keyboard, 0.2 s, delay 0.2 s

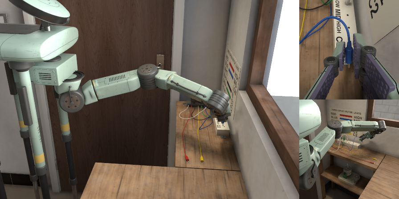R 340 652 1217, 29 66 70, 96 -24 -17, 12. Base. Camera 769, 0 42 91, 100 -1 0

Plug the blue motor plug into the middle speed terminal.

> d4 r1 w24 i7 e5 l2 x12
